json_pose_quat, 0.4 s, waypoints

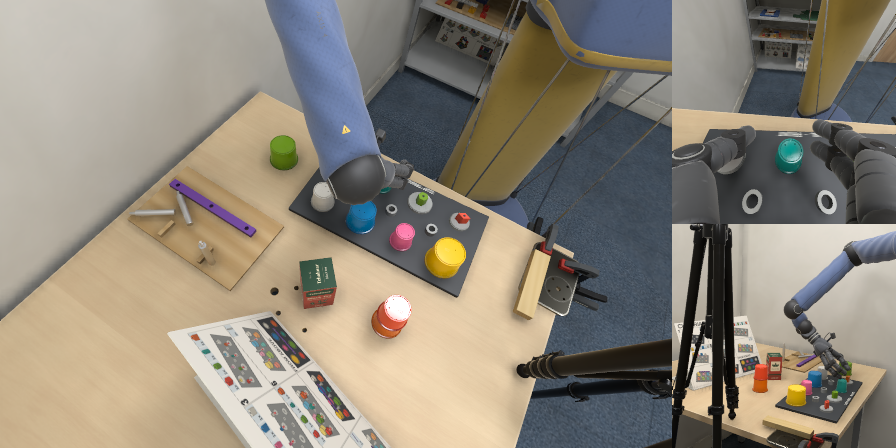R 261 -529 108, -69 37 -62, 47 88 0, 73, tips 0 -49 177, 15 47 178, -15 47 178. Base. Camera 831 -668 783, -49 4 -87, -5 100 7
{"arm": {"position": [0.261, -0.529, 0.108], "rotation": [0.423, -0.219, -0.873, -0.106], "gripper": 0.073, "thumb": [0.000, -0.049, 0.177], "index": [0.015, 0.047, 0.178], "middle": [-0.015, 0.047, 0.178]}, "base": [0.000, 0.000, 0.000]}

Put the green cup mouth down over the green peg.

{"arm": {"position": [0.140, -0.605, 0.124], "rotation": [0.377, -0.354, -0.841, -0.158], "gripper": 0.082, "thumb": [0.000, -0.053, 0.177], "index": [0.015, 0.051, 0.178], "middle": [-0.015, 0.051, 0.178]}, "base": [0.000, 0.000, 0.001]}
